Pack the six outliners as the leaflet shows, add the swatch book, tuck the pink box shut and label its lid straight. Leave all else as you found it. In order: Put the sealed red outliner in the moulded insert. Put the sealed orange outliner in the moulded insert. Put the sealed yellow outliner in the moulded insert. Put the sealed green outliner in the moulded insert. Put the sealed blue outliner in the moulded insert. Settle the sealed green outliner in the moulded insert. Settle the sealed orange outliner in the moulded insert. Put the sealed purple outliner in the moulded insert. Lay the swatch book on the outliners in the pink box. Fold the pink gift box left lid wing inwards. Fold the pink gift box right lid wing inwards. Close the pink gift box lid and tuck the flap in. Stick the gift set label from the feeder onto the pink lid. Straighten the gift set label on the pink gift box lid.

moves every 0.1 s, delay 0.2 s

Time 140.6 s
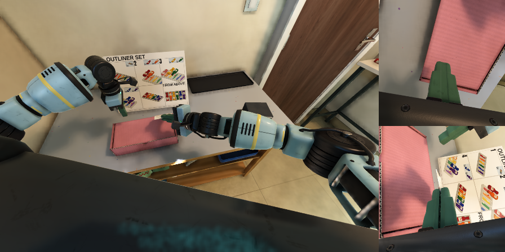C551 R470605350419535548489412546000e584570289 L427613358500600499528499404000e380564297 E512551

R457505494 L499501503500502500500
R472503496 L500501503500502500500
R488501499 L500501502
R497500500
R500500500
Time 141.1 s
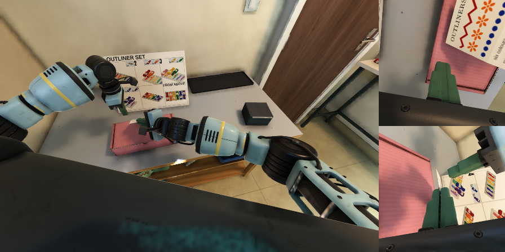C551 R447607347419535548489412546000e561579289 L427614360500600500524500403000e381564298 E512551

hold
R500501500
R500507500
R500513499
R501515496e498515492
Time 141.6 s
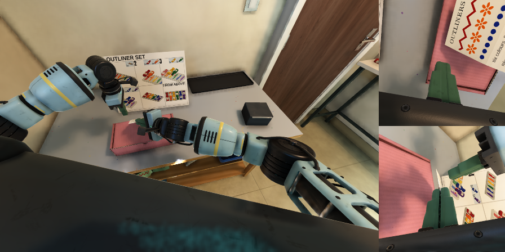C551 R447608347419535548489412546000e560579288 L427614361500600500524500403000e381564298 E512551

R502515494e500519489
R502515493e501520488
R502514492e501518489 Le499497501
R502514492e500516489
R501513494e499516488 L500499500
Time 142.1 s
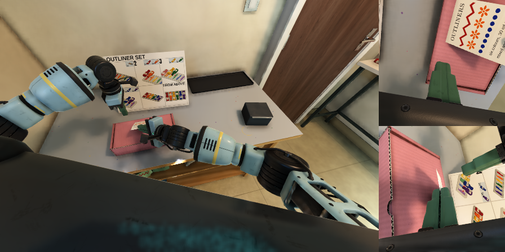C551 R447616344419535548489412546000e559587284 L427614360500600500524500403000e381564298 E512551

R501514495e498516488
R501514496e497514489
R501508498e498508493
hold
hold
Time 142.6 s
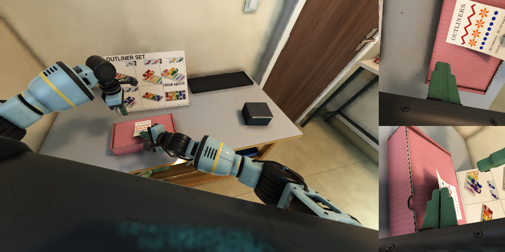C551 R448623341419535548489412546000e559596278 L427614360500600500524500403000e381563298 E512551

hold
R501500500 L511503500
R502500501 L522506500
R503500501500499500500 L527509500
R503500501 L526511500
R502501501 L524515499
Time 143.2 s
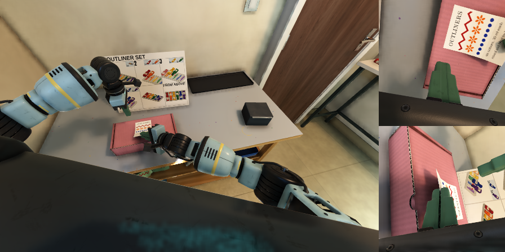C551 R449623341419535548489412546000e559596278 L432615361500600500524500403000e383565300 E512551

R501502501500499500500 L520518499
L514519500
L507517500
L502510500
hold
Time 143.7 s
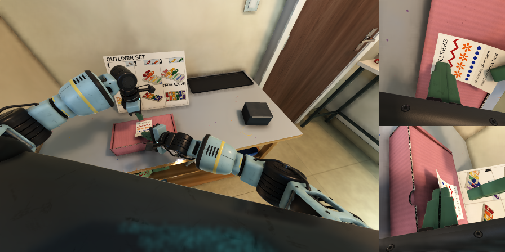C551 R449624342418535546488412545000e560594279 L443623360500600500523500403000e390570304 E512551

hold
hold
L500501500
L500503500
L500505500
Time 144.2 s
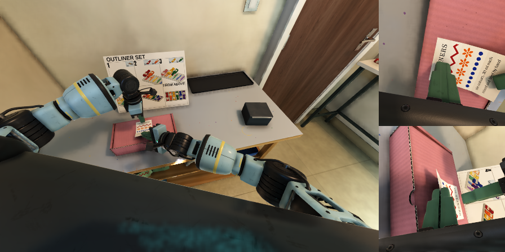C551 R449624342418535546488412545000e560594279 L444626360500600500524500403000e390571304 E512551

L500505500
L500505500
L500505500
L500505500
L500505500
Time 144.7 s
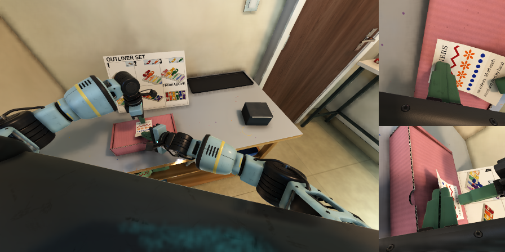C551 R449624342418535546488412545000e560594279 L444628360500600500524500403000e391572303 E512551

L500505500
L500505500
L500506500
L500500500
hold
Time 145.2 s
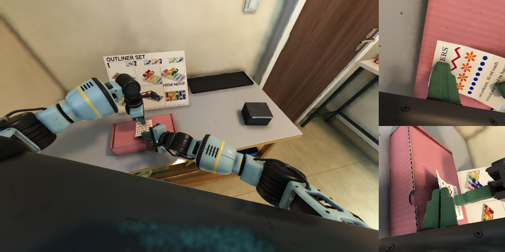C551 R449624342419535546488412545000e560594279 L444630360500600500524500403000e391573303 E512551

hold
hold
hold
hold
hold
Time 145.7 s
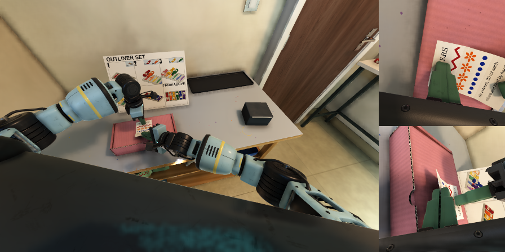C551 R449624342419535546488412545000e560594279 L444630360500600500523500403000e391573303 E512551

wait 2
R500498500500500500512 L500502500500499500500
R500496500 L500503500
R500496500
R501497499
R502498495
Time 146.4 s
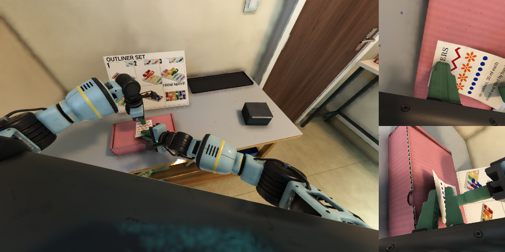C551 R449623342419535546488412545013e560594279 L444630360500600500524500403000e391573303 E512551

R503498488
R504497483
R505494481 L500502500
R505492481 L501496497
R505490482 L502490493
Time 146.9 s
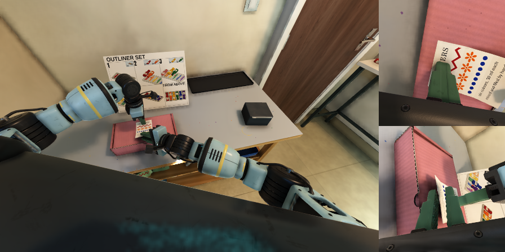C551 R451621337418535546488412545013e563598276 L444630360500600500524500403000e391573303 E512551

R504490484 L504490484
R503491488 L506495477
R501494493 L505503480
L502508489
L500511496499500500500
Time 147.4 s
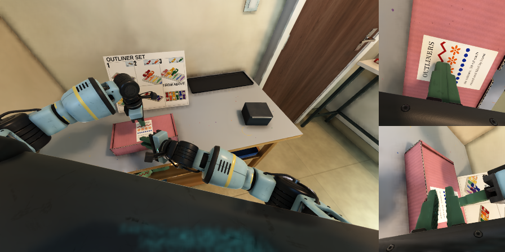C551 R453617328419535546488412545013e567602271 L445627354500600500524500403000e388572301 E512551

L500510499
L501506500
L500502500
L501497498
L502491493
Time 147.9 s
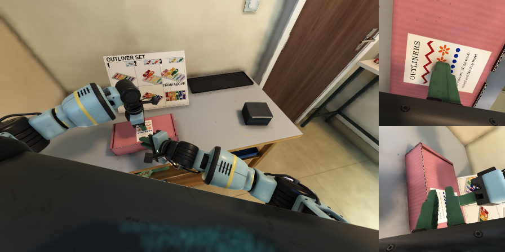C551 R453616328418535546488412545013e568603271 L446630351500600500524500403000e388574300 E512551

L504489484
L506494477
L505503481
L502508490
L501511496
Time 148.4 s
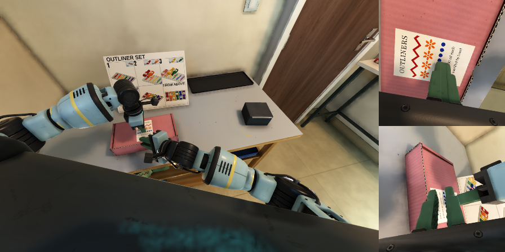C551 R453616327418535546488412545013e568603271 L448627345500600500524500403000e385573299 E512551

L500510499
L500506500
L500502500
R500501501 L499494500
R500500500500500500511 L498484499500500500540
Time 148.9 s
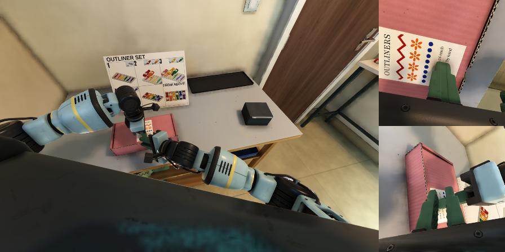C551 R453616328418535546488412545013e568603271 L448631342500600500524500403000e385574298 E512551

R501496497 L494472497500500500540
R502492494500500500522 L490465494500500500540
R502489492 L485459492500500500540
R502487491500500500522 L482457490
R503486491 L481460489
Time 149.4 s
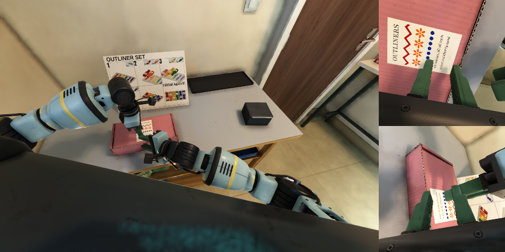C551 R453615326418535546488412545037e568603271 L446620341500600500524500403034e382570297 E512551

R503486491500500500516 L482466490e485480491
R502488492 L489480494e491486495
R501491493
R501495496
hold
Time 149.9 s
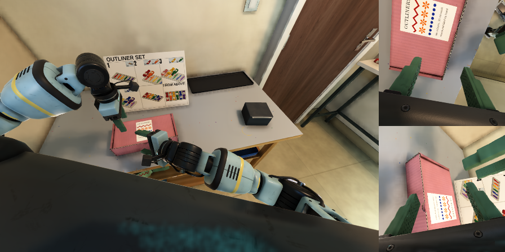C551 R455607321418535546488412545070e570603270 L437601336500600500524500403060e374560293 E512551

hold
hold
hold
hold
hold
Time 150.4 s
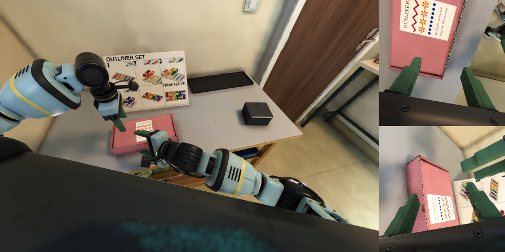C551 R455606320418535546488412545070e570603270 L437601336500600500524500403060e374560293 E512551

hold
hold
hold
hold
hold
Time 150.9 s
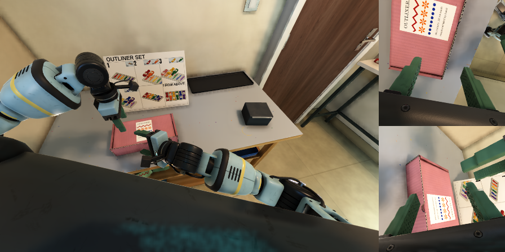C551 R455606320418535546488412545070e570603270 L437601336500600500524500403060e374560293 E512551

done
